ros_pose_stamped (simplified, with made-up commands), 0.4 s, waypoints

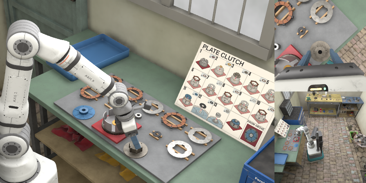R 329 -354 69, 20 -27 -94, -80 -60 0, 65. Base. Camera -766 -903 1176, 72 37 -59, 48 -87 5
pose: {position: {x: 0.3291, y: -0.3539, z: 0.0692}, orientation: {x: 0.880, y: -0.443, z: 0.150, w: 0.076}}
gripper: {position: 0.0655}
base: {forward: 0.0000, left: 0.0000, turn_left: 0.000}

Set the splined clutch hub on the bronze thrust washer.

pose: {position: {x: 0.3303, y: -0.3521, z: 0.0354}, orientation: {x: 0.881, y: -0.443, z: 0.149, w: 0.077}}
base: {forward: -0.0001, left: 0.0000, turn_left: 0.000}
